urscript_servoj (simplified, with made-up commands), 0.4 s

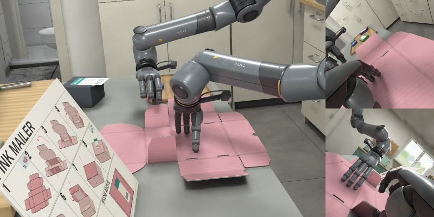R joints 34 32 -25 55 113 -79 -96, 572 -144 841, 1 53 -85, -1 85 53, 22, tips 20 21 109, 27 75 109, 6 44 75, -13 40 67. L joints 24 26 -45 93 62 -63 -49, 480 4 797, 2 -2 -100, 0 100 -2, 96, tips 17 9 122, 29 -107 123, 6 -107 125, -18 -106 121. Torso joints 726. Base. Camera 589 1176 1321, -3 -94 -35, -100 5 -7
right: servoj([0.6020, 0.5559, -0.4354, 0.9597, 1.9717, -1.3745, -1.6767])
right: rq_move(197)
right: set_thumb([0.020, 0.021, 0.109])
right: set_index([0.027, 0.075, 0.109])
right: set_middle([0.006, 0.044, 0.075])
right: set_ring([-0.013, 0.040, 0.067])
left: servoj([0.4200, 0.4521, -0.7872, 1.6256, 1.0864, -1.0994, -0.8480])
left: rq_move(0)
left: set_thumb([0.017, 0.009, 0.122])
left: set_index([0.029, -0.107, 0.123])
left: set_middle([0.006, -0.107, 0.125])
left: set_ring([-0.018, -0.106, 0.121])
set_torso([0.726])
set_base([0.000, 0.000, 0.0000])

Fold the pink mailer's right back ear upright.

right: servoj([0.6186, 0.5922, -0.4851, 0.9552, 1.8764, -1.3514, -1.6516])
right: rq_move(190)
right: set_thumb([0.017, 0.018, 0.108])
right: set_index([0.026, 0.074, 0.108])
right: set_middle([0.006, 0.044, 0.074])
left: servoj([0.4335, 0.4337, -0.8081, 1.5710, 1.0739, -1.0992, -0.8509])
left: set_thumb([0.017, 0.007, 0.122])
left: set_index([0.029, -0.106, 0.123])
left: set_middle([0.006, -0.105, 0.127])
left: set_ring([-0.018, -0.107, 0.121])
set_base([0.000, 0.000, -0.0004])
